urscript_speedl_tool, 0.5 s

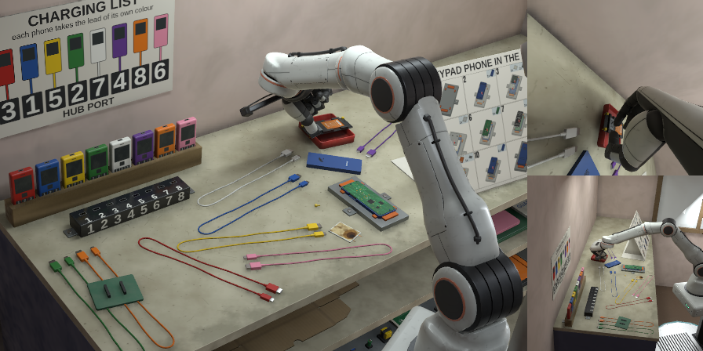R 213 1091 1803, 53 84 11, -11 -6 99, 3, tips 24 49 155, 25 85 156, 9 62 105, -14 57 93, -30 56 84. Camera 1139, 5 57 82, 100 -8 0

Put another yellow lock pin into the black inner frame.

speedl(in_tool([-0.016, -0.031, -0.018, 0.17, 0.23, 0.22]), a=5)
rq_move(250)
set_thumb([0.000, 0.000, 0.000])
set_index([0.000, 0.000, 0.000])
set_middle([0.000, 0.000, 0.000])
set_ring([0.000, 0.000, 0.000])
set_little([0.000, 0.000, 0.000])
